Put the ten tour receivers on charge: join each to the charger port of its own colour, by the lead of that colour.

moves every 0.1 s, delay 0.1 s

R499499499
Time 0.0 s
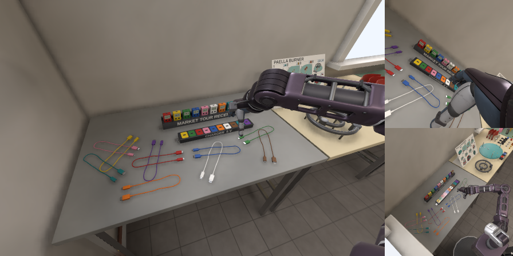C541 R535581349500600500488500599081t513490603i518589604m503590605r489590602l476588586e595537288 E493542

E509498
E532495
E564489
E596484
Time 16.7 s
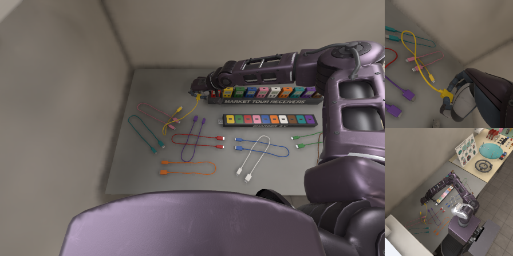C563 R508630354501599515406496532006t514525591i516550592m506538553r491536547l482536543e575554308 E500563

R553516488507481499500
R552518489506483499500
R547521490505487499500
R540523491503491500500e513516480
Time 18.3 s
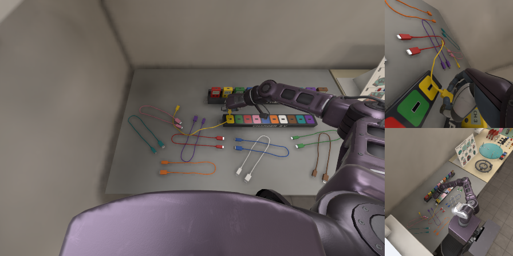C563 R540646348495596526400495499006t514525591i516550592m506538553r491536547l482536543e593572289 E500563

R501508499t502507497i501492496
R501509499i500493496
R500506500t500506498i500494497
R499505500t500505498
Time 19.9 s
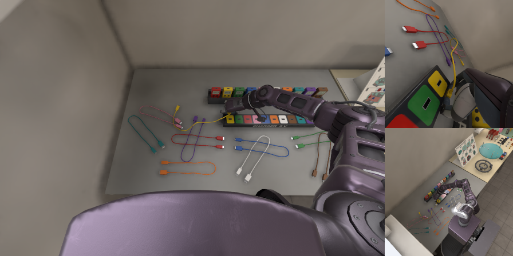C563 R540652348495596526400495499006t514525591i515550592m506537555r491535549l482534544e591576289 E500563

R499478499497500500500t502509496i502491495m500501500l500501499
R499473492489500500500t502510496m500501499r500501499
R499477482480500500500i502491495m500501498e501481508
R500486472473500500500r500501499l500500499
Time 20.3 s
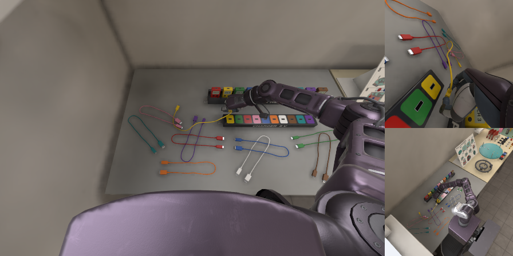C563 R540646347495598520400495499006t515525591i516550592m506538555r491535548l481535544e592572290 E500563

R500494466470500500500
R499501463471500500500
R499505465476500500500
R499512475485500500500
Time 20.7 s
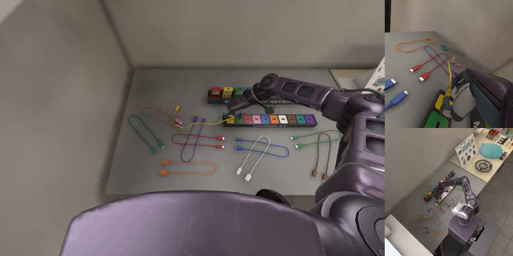C563 R540643334494598482400495502006t515525591i516550592m506538553r491536548l481535543e591569292 E500563

R499517488
R499513499
R499506505503499500500
R499499507509499500500e504495499
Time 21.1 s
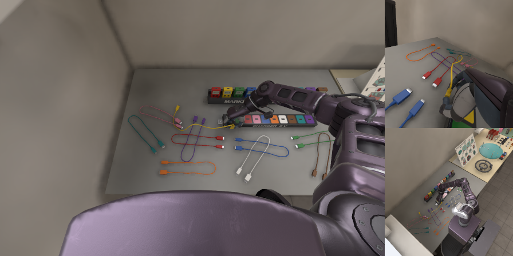C563 R540648327494595469400495503006t515525591i516550592m506538553r491536548l481535543e589573292 E500563

R500496507515500499500
R500495507518500499500
R499496507519500500500
R499498507519500501500
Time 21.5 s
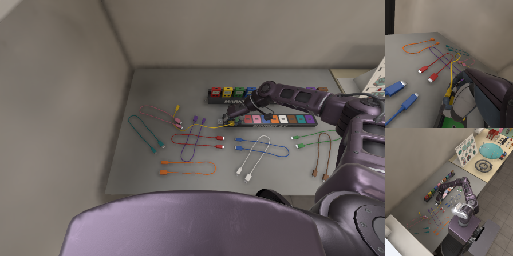C563 R541647331495599486400495501006t515525591i516550592m506538553r491536548l481535543e592570290 E500563

R499499504516500501500
R499499502510500500500
hold
R499498499
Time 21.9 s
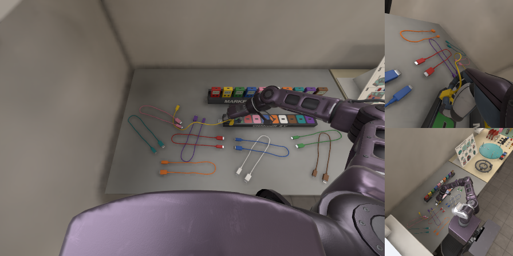C563 R540647333495600507400495500006t515525591i516550592m506538553r491536548l481535543e596570286 E500563

R499497497
R499493497498500500500
R499491498496500500500
R499492499
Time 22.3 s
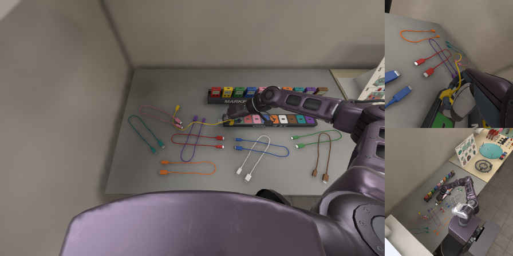C563 R540646333495600507400495500006t515525591i516550592m506538553r491536548l481535543e597569286 E500563

hold
hold
hold
hold
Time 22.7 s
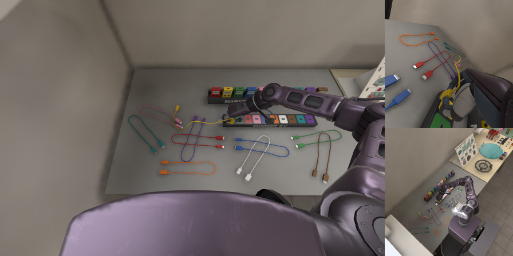C563 R540644333495600504400495500006t515525591i516550592m506538553r491536548l481535543e597568286 E500563

R499494510498500500500
R499489520496500500500t501515492i502486492e489497514
R499492520t502520488i504481488e488497515
R499499513t502521488
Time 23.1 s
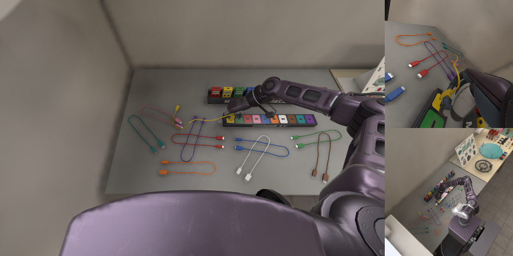C563 R540641338494600501400494500006t515525591i516550592m506538553r491536548l481535543e595568289 E500563

R499502505i504481487
Rr500500499
Rt502521487
hold
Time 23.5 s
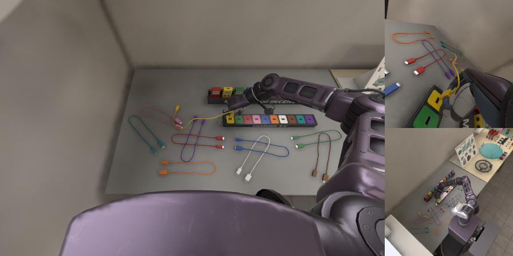C563 R540642340494600500400494500006t515525591i515550592m506538553r491536547l481535543e593568291 E500563

hold
R500503501501496499500
R500506501502493499500
R500506501502493499500
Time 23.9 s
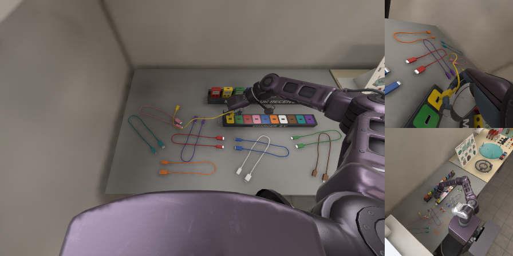C563 R541643340495600501400495497006t515525591i515550592m506538553r491536547l481535543e592568291 E500563

R499505500
R499504499
R499503499
R499502499
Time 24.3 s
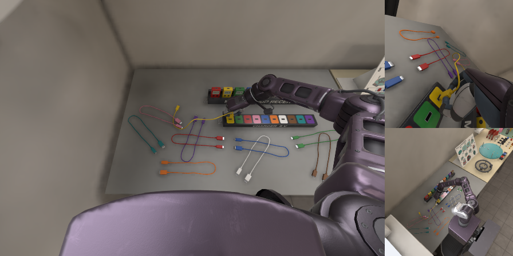C563 R541645340496600502400496492006t515525591i515550592m506538553r491536547l481535543e591570292 E500563

R499502500
R500501500500498500500
R501500500500497500500t502522487i505480486
R501500499500499500500
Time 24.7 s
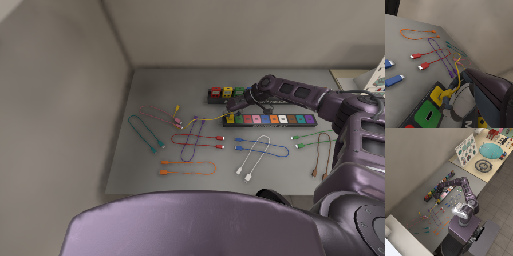C563 R541646340495600502401496491006t516525591i515550592m506538553r491536547l481535543e590571292 E500563

R500500497500503500500
R498501497500505500500
R497501498500504500500
R496501500500501500500
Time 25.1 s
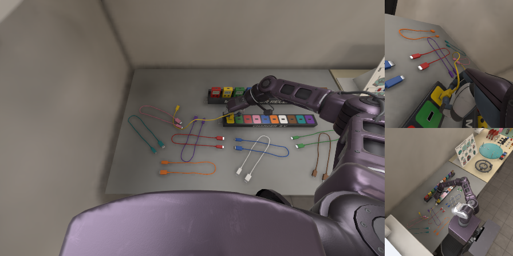C563 R541646340495600502400495494006t515525591i515550592m506538553r491536547l481535543e591571292 E500563

R497500501500498500500
R499501501
R500501501
R500501500
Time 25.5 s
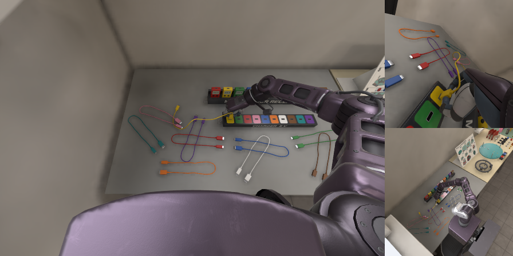C563 R541646341495600502400495493006t516525591i515550592m506538553r491536547l481535543e590571292 E500563

R499502499
hold
hold
R499503499
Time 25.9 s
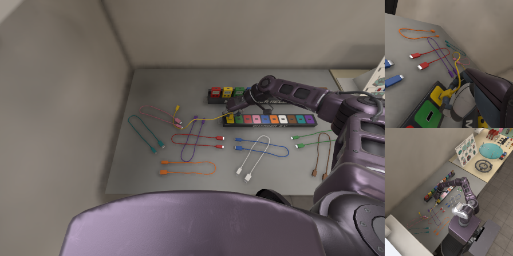C563 R541646341495600502400495493006t516525591i515550592m506538553r491536547l481535543e590571292 E500563

hold
hold
hold
R499502498t502525484i505477483
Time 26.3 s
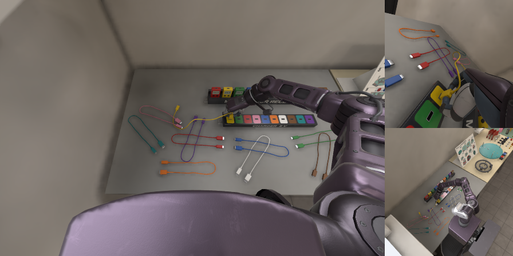C563 R541646341495600502400495493006t516525591i515550592m506538553r491536547l481535543e590571292 E500563

R499502497t504530478i507474477
R499502497t504530477i507473476
R499502497
R498503496t504530477
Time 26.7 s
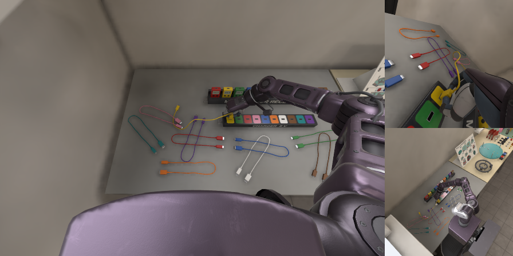C563 R541646340495600502400495493006t515526591i515550592m506538553r491536547l481535543e590571292 E500563

hold
R498504497500501500500
R499504500500502500500i507472475
R499505499500501500500
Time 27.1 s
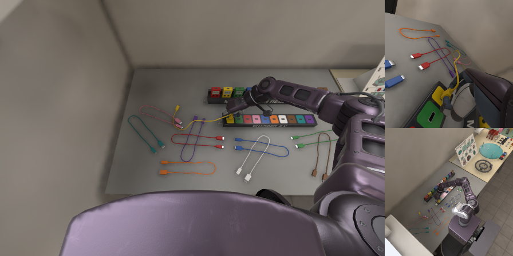C563 R541647340495600503400495494006t515526591i515551592m506538553r491536547l481535543e590571292 E500563

R499505498499498500500
R498504498499496500500
R498504499500496500500
R498503498500499500500
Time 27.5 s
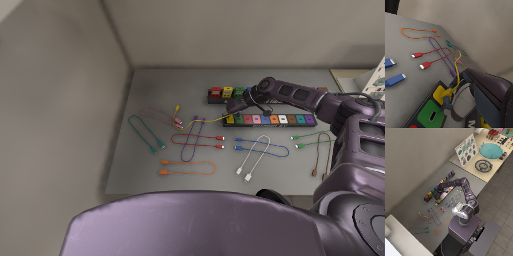C563 R541648340495600502400495492005t515526591i515551592m506538553r491536547l481535543e590572292 E500563

R497504497500502500500
R498504498500503500500
R498504499500503500500
R498504499
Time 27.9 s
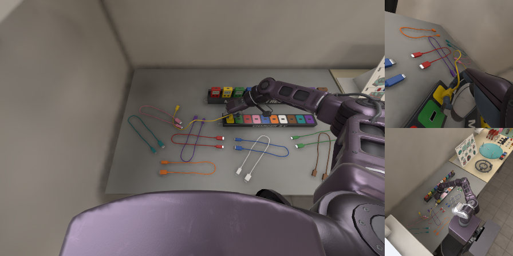C563 R541648340495600503400495494005t515527591i515551592m506538553r491536547l481535543e590572292 E500563

R498504498499498500500
hold
hold
hold
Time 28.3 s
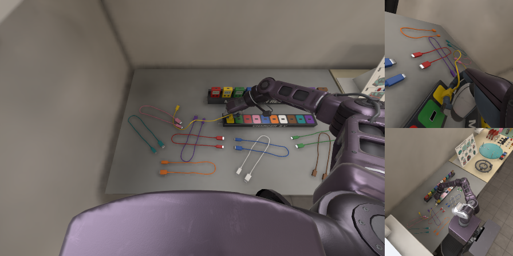C563 R541648340495600502400495493005t515526591i515551592m506538553r491536547l481535543e590573292 E500563

R498502498
hold
R498501499
R499500499
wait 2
Rt502517491i503483490
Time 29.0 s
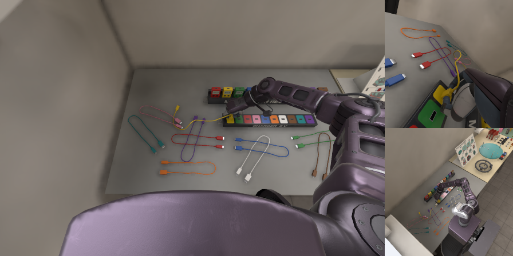C563 R541648340495600502400495493005t515527591i515551592m506538553r491536547l481535543e590572292 E500563

Rt500500499i500499500
Rt500498500i500502500
Rt500496500i499505500
Rt500494500i499507500m500499502r500500501l500500501
